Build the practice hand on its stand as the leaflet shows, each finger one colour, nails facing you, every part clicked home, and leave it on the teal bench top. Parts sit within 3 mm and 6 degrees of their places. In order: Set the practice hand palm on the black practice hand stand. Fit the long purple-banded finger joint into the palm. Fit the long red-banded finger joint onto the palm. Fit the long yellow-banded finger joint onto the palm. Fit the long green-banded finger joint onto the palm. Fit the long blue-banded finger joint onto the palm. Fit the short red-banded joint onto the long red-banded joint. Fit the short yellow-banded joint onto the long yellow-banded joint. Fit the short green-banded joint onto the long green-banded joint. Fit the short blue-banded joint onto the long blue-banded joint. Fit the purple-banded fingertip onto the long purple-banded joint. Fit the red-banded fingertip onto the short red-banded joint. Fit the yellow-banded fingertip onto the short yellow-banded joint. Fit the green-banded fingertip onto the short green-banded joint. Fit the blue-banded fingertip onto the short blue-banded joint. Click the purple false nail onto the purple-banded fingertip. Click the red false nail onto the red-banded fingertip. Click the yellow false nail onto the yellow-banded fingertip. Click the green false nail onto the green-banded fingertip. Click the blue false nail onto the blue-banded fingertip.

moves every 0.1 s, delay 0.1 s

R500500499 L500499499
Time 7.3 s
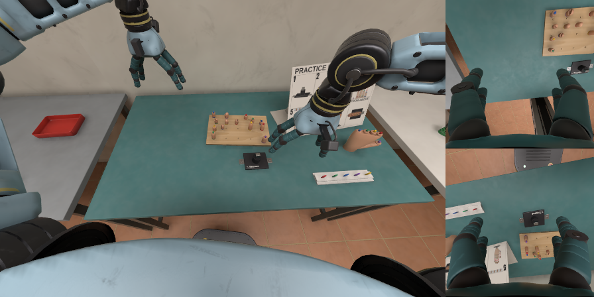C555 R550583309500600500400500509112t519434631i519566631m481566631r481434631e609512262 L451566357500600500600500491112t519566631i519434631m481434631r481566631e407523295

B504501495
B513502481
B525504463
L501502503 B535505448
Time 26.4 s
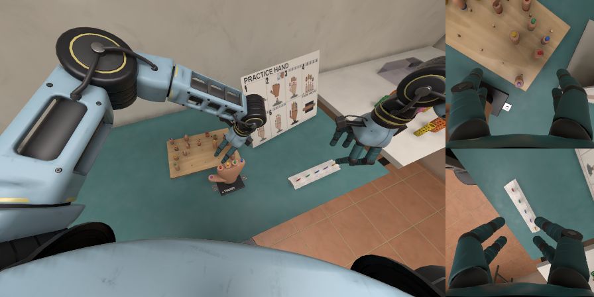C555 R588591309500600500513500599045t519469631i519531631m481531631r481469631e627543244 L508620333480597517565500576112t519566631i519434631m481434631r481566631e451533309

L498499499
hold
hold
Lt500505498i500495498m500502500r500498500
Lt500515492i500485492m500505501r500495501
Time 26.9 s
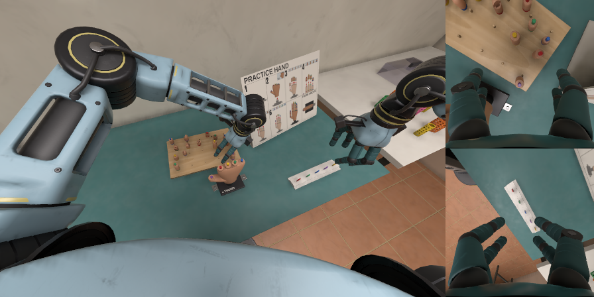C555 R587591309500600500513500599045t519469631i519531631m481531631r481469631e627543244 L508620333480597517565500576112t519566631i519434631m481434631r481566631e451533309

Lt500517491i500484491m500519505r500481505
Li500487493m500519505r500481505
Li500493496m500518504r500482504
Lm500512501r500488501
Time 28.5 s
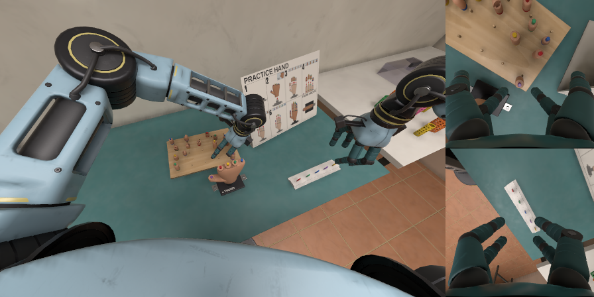C555 R587591309500600500513500599045t519469631i519531631m481531631r481469631e626543244 L507620333480597517565500576112t519584622i519417622m481473632r481527632e451533309

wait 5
L497506500
L496513501
L496518502
L497518501
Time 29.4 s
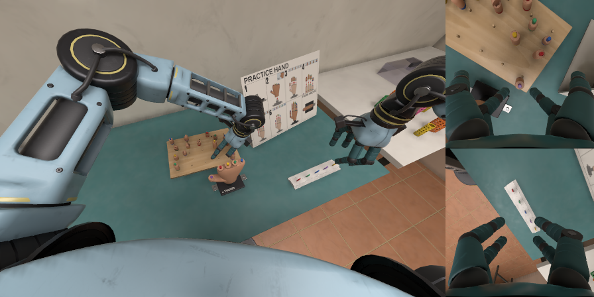C555 R587591309500600500513500599045t519469631i519531631m481531631r481469631e626543244 L507622334480597517565500576112t519584622i519417622m481474631r481525631e451534309

L498517500
L499516498
L499514499
L499512499
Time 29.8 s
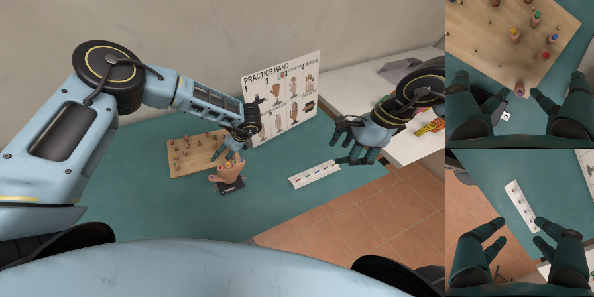C555 R587591309500600500513500599045t519469631i519531631m481531631r481469631e626543244 L507628334480597517565500576112t519584622i519416622m481474631r481525631e452538309

hold
L499503499
hold
hold
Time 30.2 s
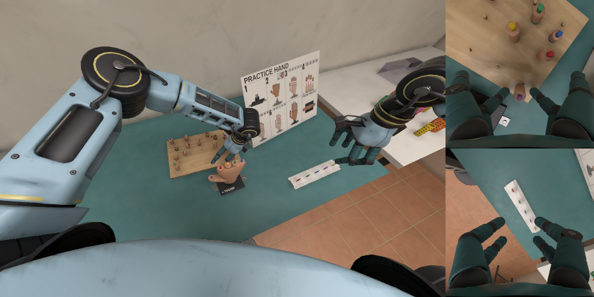C555 R587591309500600500513500599045t519469631i519531631m481531631r481469631e626543244 L507631334480597517565500576112t519584622i519416622m481474631r481525631e453539310

hold
Lm500509501r500492501
Lm500513498r500487498
Lm500514498r500486498
Lm500514496r500486496
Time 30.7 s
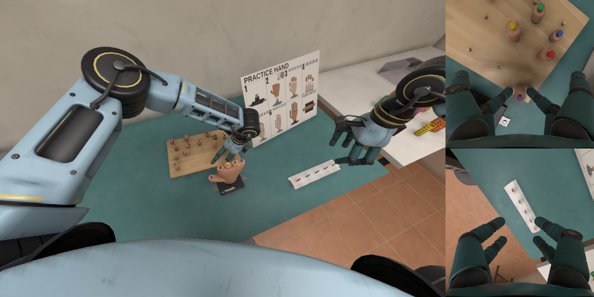C555 R587591309500600500513500599045t519469631i519531631m481531631r481469631e626543244 L507632334480597517565500576112t519584622i519416622m481483631r481517631e453539310

Lm500514496r500486496
Lm500515495r500485495
hold
hold
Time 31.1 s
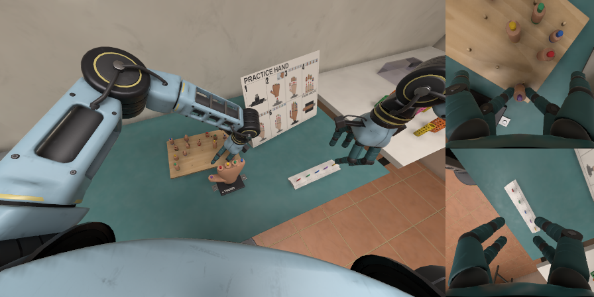C555 R587591309500600500513500599045t519469631i519531631m481531631r481469631e626543244 L507632334480597517565500576112t519584622i519416622m481485631r481516631e453539310

hold
L499487499500499500500
L498472498500496500500
L495452493500487500500
L490439485500478500500e487465493
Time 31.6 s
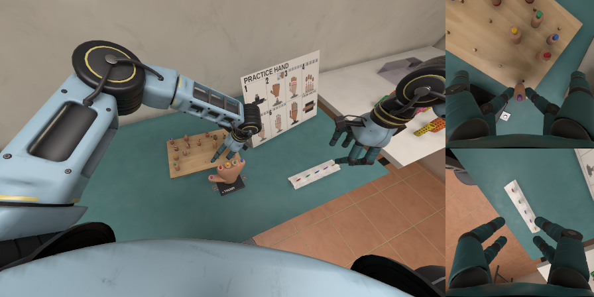C555 R587591309500600500513500599045t519469631i519531631m481531631r481469631e626543244 L506626334480597517563500578112t519584622i519416622m481485631r481516631e452537309

L484433472500469500500e481459490
L478434460499463500500e476459487
L473440450499460501500
L470446446499460501500
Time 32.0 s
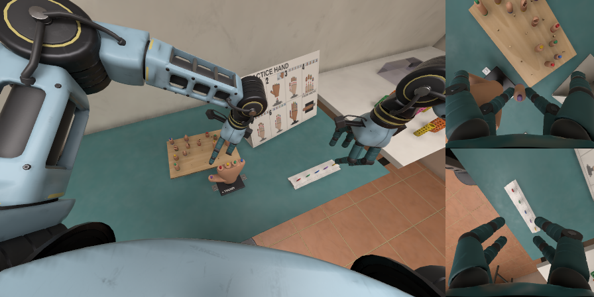C555 R587591309500600500513500599045t519469631i519531631m481531631r481469631e626543244 L501603323476597509530499595112t519584622i519416622m481485631r481516631e445523306

L469457445499464501500
L471470448498469501500
L476491456498476501500
L481509466498482501500
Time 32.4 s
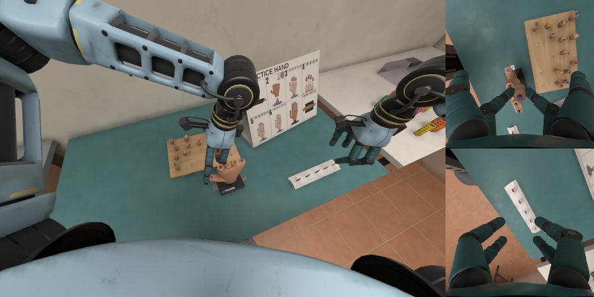C555 R587591309500600500513500599045t519469631i519531631m481531631r481469631e627543244 L491589304475597498488498599112t519584622i519416622m481485631r481516631e433512300

R499500500 L488521479498489501500
L494522490
L498515496
L499507498
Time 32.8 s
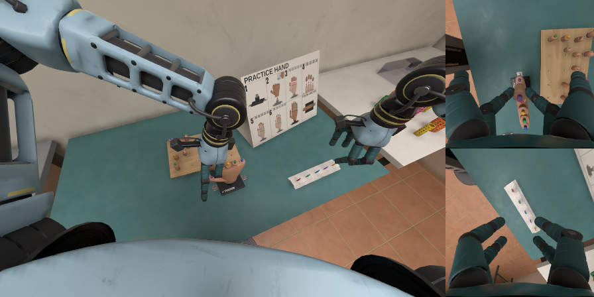C555 R587591310500600500513500599045t519469631i519531631m481531631r481469631e627543244 L488595297475597494475500597112t519584622i519416622m481485631r481516631e430512299

hold
hold
hold
L498502500
L497504500
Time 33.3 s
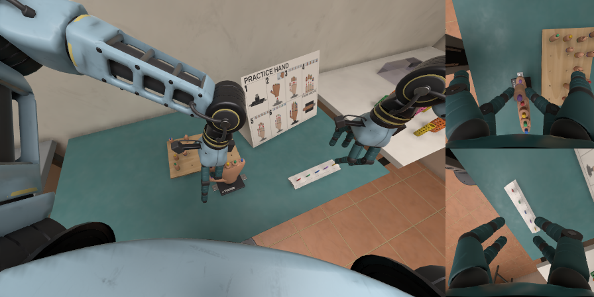C555 R587591310500600500513500599045t519469631i519531631m481531631r481469631e627543244 L487596297475597493475500597112t519584622i519416622m481485631r481516631e431513300

L496507499
L497509499
L498512499
L499514499
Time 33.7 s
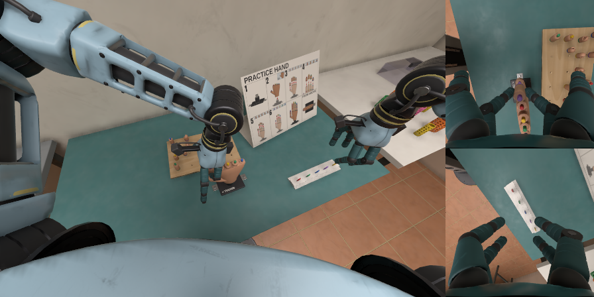C555 R587591310500600500513500599045t519469631i519531631m481531631r481469631e627543244 L487599297475597493475500597112t519584622i519416622m481485631r481516631e431514300

L499515499
L499514499
R499499499 L499513499
L498510499e506501501
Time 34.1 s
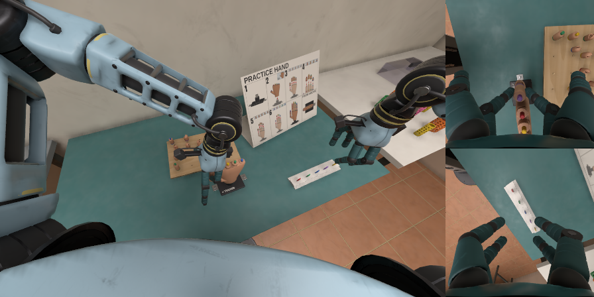C555 R587591310500600500513500599045t519469631i519531631m481531631r481469631e627543244 L487604297475597493475500597112t519584622i519416622m481485631r481516631e432516302

L498508499e504501501
L498508499
L498509499
L498510499
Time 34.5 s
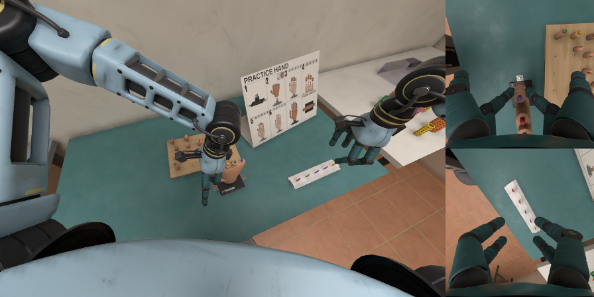C555 R587591310500600500513500599045t519469631i519531631m481531631r481469631e627543245 L487607298475597494475500597112t519584622i519416622m481485631r481515631e433516303

L498510499
L498508499
L498507499
hold
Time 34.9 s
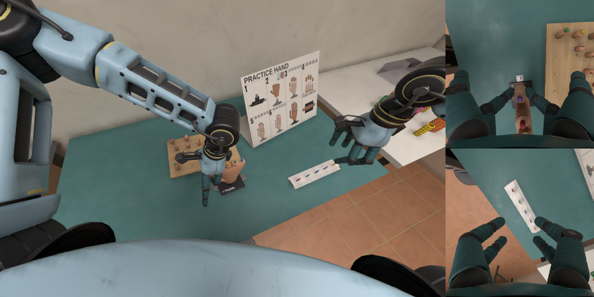C555 R587591310500600500513500599045t519469631i519531631m481531631r481469631e627543245 L487608298476597494475500597112t519584622i519416622m481485631r481516631e433517303

L498503499
L498500499
L498499499
hold
hold
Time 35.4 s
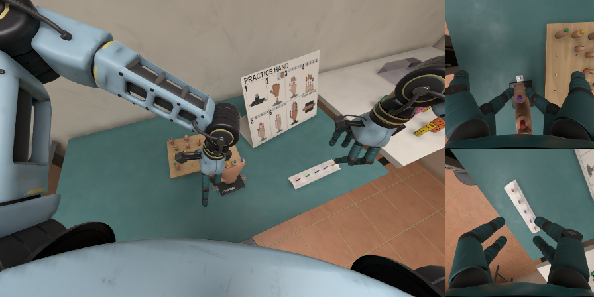C555 R587591310500600500513500599045t519469631i519531631m481531631r481469631e626543245 L486608297475597494475500597112t519584622i519416622m481485631r481516631e433517303

Lm500496500r500505500
Lm500491500r500510500
Lm500492499r500509499
Lm500491499r500510499
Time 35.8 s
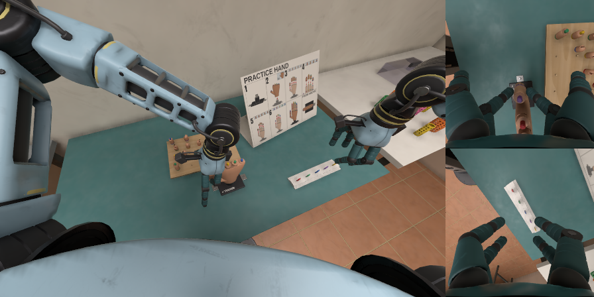C555 R587591310500600500513500599045t519469631i519531631m481531631r481469631e627543244 L486608297475597493475500597112t519584622i519416622m481480631r481521631e433517303

Lm500496500r500503500
Lm500499501r500500501
Lr500498501
hold
hold
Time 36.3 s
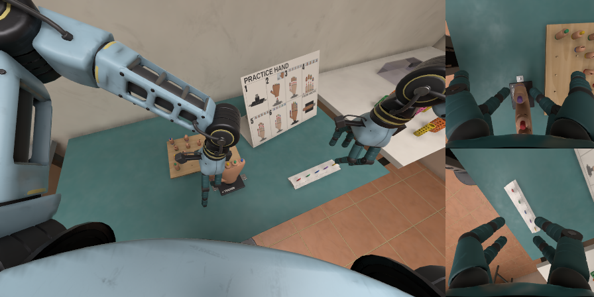C555 R587591310500600500513500599045t519469631i519531631m481531631r481469631e627543244 L486608297475597493475500597112t519584622i519416622m481475631r481525631e434517303

L499489499r500499500
L500477502500502500500
L503462512500507500500
L505457525500513500500
L509463540500518500500
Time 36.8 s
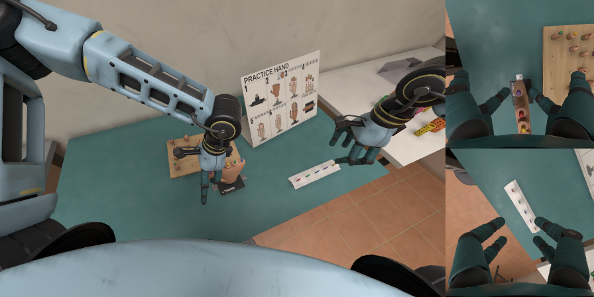C555 R587591310500600500513500599045t519469631i519531631m481531631r481469631e627543244 L487601299475597494478500598112t519584622i519416622m481476631r481524631e432514301

L512477551500521500500
L515497560500524500500
L517515565501527500500
L517529566501528500500
